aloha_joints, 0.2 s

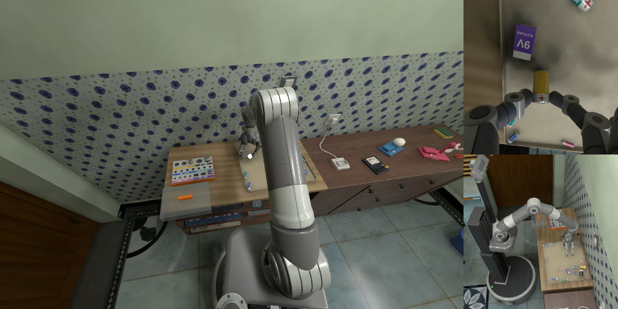R joints -16 46 -7 87 -15 69 58, 618 95 905, -19 -7 -98, 36 -93 0, 23, tips 0 -24 176, 30 120 162, 0 22 178, -30 118 162. Torso joints 788. Base. Camera 16 162 1651, 62 4 -78, 7 -100 0
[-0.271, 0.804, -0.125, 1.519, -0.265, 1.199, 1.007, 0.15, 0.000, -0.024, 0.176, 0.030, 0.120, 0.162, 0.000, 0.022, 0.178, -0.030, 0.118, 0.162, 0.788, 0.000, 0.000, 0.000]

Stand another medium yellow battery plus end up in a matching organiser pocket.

[-0.286, 0.926, -0.143, 1.310, -0.377, 1.489, 0.922, 0.05, 0.000, -0.022, 0.175, 0.030, 0.121, 0.161, 0.000, 0.019, 0.177, -0.030, 0.117, 0.162, 0.788, 0.000, 0.000, 0.000]
